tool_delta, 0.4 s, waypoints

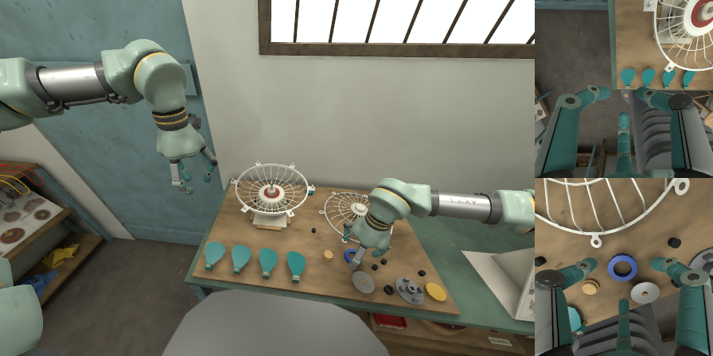R 280 531 277, 0 100 0, 38 0 -93, 85, tips 0 -51 146, 44 25 147, -44 25 147. L -185 296 342, 0 100 1, 92 -1 40, 42, tips 0 29 146, 25 -15 146, -26 -14 146. Base. Camera 595, 0 64 77, 100 0 0

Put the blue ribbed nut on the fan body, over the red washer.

R500499505500500499501t500500500i500500500m500500500 L500500500500500500501t500500500i500500500m500500500 B500500500
